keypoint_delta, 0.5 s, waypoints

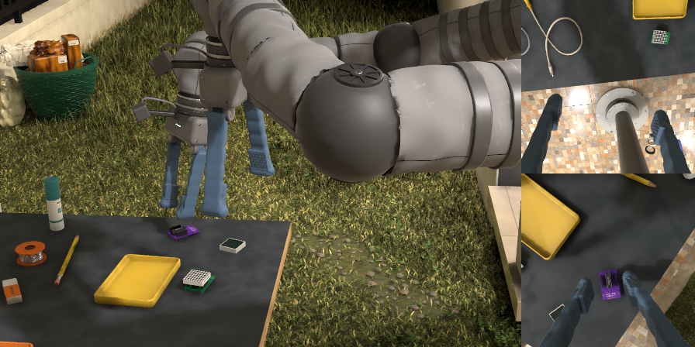R -162 602 1362, -21 97 -14, -55 0 83, 42. L -41 423 1011, 0 100 0, 41 0 91, 124. Camera 1461, -1 37 93, 100 3 0

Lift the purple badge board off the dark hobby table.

R498537497495501504501500497 L500500500
